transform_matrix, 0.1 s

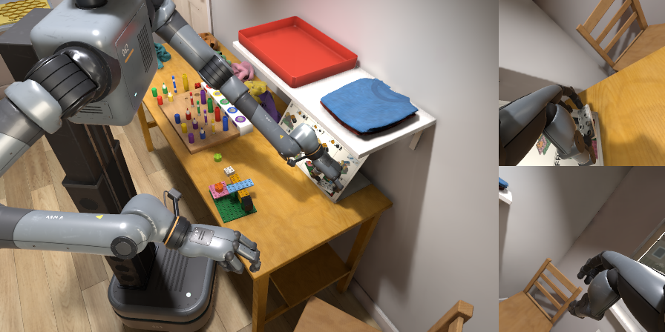R 420 -414 377, 47 -6 -88, 87 -15 47, 44, tips 17 16 124, 26 77 125, 6 77 125, -13 40 67. L 679 85 75, 13 16 -98, -87 50 -3, 35, tips 17 -12 111, 27 -82 112, 6 -45 65, -13 -42 58. Base. Camera 465 -776 1045, -5 69 -72, 100 8 1
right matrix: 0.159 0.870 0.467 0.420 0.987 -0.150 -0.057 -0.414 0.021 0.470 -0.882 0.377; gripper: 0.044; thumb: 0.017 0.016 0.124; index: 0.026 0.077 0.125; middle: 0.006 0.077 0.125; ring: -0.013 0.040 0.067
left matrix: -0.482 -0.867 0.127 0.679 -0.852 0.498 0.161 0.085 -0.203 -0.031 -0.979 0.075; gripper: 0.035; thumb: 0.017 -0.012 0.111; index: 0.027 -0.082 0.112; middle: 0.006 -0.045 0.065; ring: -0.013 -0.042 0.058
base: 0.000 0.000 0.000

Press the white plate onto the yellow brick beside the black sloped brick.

right matrix: 0.159 0.869 0.468 0.419 0.987 -0.150 -0.057 -0.413 0.020 0.471 -0.882 0.378; gripper: 0.045; index: 0.027 0.077 0.125; ring: -0.013 0.041 0.066
left matrix: -0.354 -0.929 0.108 0.675 -0.913 0.368 0.177 0.066 -0.205 -0.036 -0.978 0.081; gripper: 0.020; thumb: 0.017 -0.017 0.110; index: 0.026 -0.075 0.111; ring: -0.013 -0.042 0.059
